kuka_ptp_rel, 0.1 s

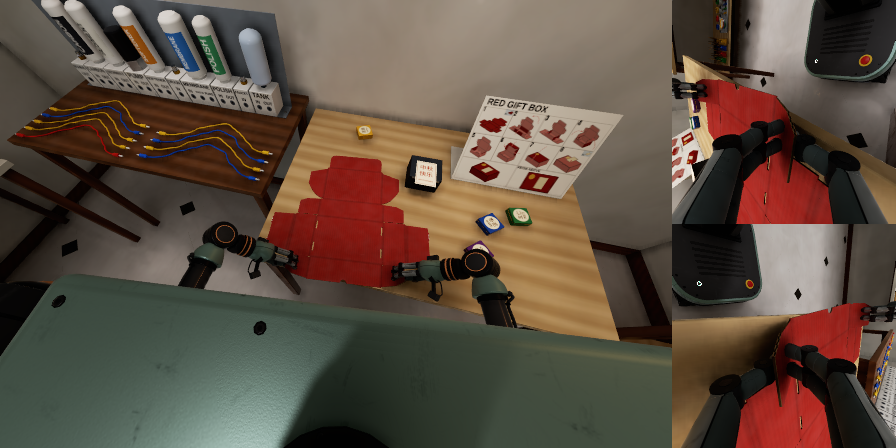R joints -18 20 105 63 -84 -85, 322 -164 32, 0 70 -72, 6 72 70, 0, tips 0 -7 145, 12 8 146, -12 9 147. L joints -18 22 104 65 -83 -86, 321 175 32, 0 -70 -72, -6 72 -70, 0, tips 0 8 145, 12 -7 146, -12 -8 146. Torso joints 756. Base. Camera 115 7 738, 46 5 -89, 12 -99 0

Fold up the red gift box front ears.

R: PTP_REL {A1 0.22, A2 0.56, A3 -0.53, A4 1.58, A5 0.50, A6 5.76}
L: PTP_REL {A1 0.31, A2 0.56, A3 -0.63, A4 1.64, A5 0.28, A6 5.86}
